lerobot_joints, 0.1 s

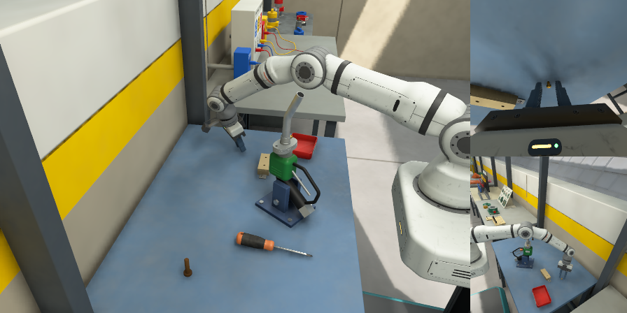R joints 22 75 50 -21 67 -51, 667 -323 21, -28 -24 -93, 63 -78 1, 27. Torso joints 511. Base. Camera 383 816 744, 22 -81 -55, -97 -26 0
{"j1.pos": 22.0, "j2.pos": 75.0, "j3.pos": 49.7, "j4.pos": -20.6, "j5.pos": 67.0, "j6.pos": -50.9, "grip.pos": 24, "t1.pos": 511.2, "forward.pos": 0.0, "left.pos": 0.0, "turn_left.pos": 0.0}

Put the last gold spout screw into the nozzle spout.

{"j1.pos": 24.1, "j2.pos": 71.9, "j3.pos": 55.1, "j4.pos": -15.2, "j5.pos": 60.6, "j6.pos": -54.3, "grip.pos": 24, "t1.pos": 511.2, "forward.pos": 0.2, "left.pos": 0.0, "turn_left.pos": 0.0}
